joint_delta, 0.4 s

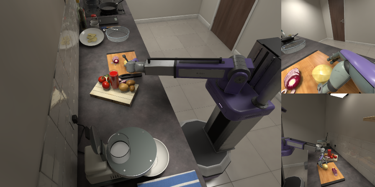R joints 26 80 168 -59 -77 155, 606 -472 54, 36 -66 -66, -88 -48 0, 75, tips 15 3 122, 24 94 122, 6 92 123, -9 31 78, -19 32 71. Torso joints 683. Camera 776 629 930, -16 -65 -74, -97 22 1

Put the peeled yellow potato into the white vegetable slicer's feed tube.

R504493507500508503484t500499500i500484501m500488500r500500500l501500500
